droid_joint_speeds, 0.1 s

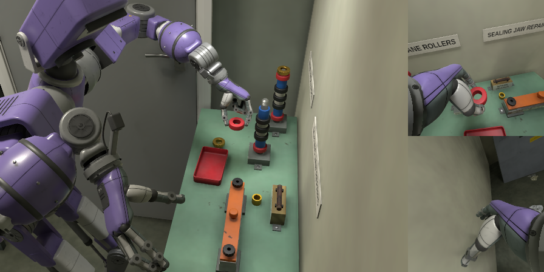R joints 42 94 14 144 63 -106 162, 397 -376 1258, 85 7 -52, -7 -97 -25, 96, tips 15 -12 123, 21 106 124, 4 106 125, -13 107 122. L joints 56 80 -45 124 59 -47 65, 462 253 998, 5 -41 -91, -99 -14 1, 27, tips 15 -18 124, 15 -76 125, 6 -44 63, -10 -42 56. Torso joints 472. Base. Camera 519 -823 1852, -11 75 -65, 99 15 0

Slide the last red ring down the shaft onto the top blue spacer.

[0.00, 0.00, 0.00, 0.00, 0.00, 0.00, 0.00, 0.00, 0.000, 0.000, 0.000, 0.000, 0.000, 0.000, 0.000, 0.000, 0.000, 0.000, 0.000, 0.000, 0.29, -0.02, 0.25, -0.16, 0.08, -0.55, 0.40, 0.88, 0.000, 0.000, 0.000, 0.000, 0.000, 0.000, 0.000, 0.000, 0.000, 0.000, 0.000, 0.000, 0.000, 0.000, 0.000, 0.00]
